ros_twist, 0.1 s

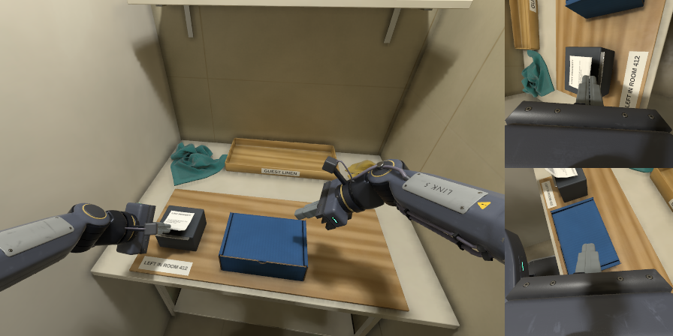R 457 7 203, 9 69 -72, 99 -13 0, 0. L 370 354 135, 62 -18 -76, -78 -9 -62, 0. Base. Camera 54 23 663, 75 20 -63, 26 -97 0

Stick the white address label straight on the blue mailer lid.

right_twist: {linear: {x: 0.001, y: -0.003, z: -0.025}, angular: {x: 0.05, y: -0.02, z: 0.00}}
right_gripper: {position: 0.000}
left_twist: {linear: {x: 0.040, y: -0.035, z: 0.131}, angular: {x: 0.00, y: 0.00, z: -0.26}}
left_gripper: {position: 0.000}
cmd_vel: {linear: {x: 0.000, y: 0.000}, angular: {z: 0.00}}
